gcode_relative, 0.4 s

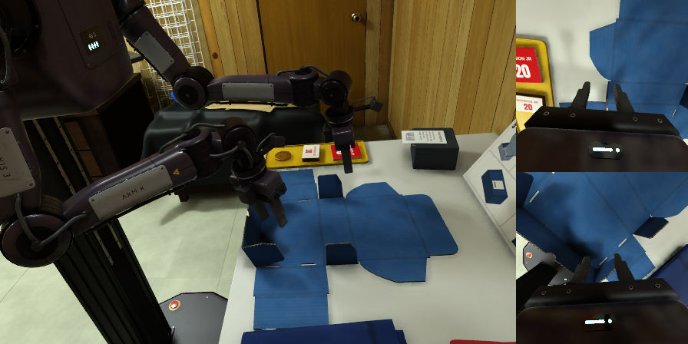R 408 -77 909, 21 0 -98, 76 -63 16, 44. L 599 131 898, 11 -1 -99, -6 -100 0, 44. Base. Camera 486 -655 1405, -13 83 -54, 99 6 -15

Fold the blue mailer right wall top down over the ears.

T1 G91 G1 X45.2 Y-26.6 Z-4.3 A4.7 B0.8 C-22.0 S44.5
T2 G91 G1 X-18.9 Y-5.7 Z0.4 A-0.1 B0.4 C1.0 S43.6
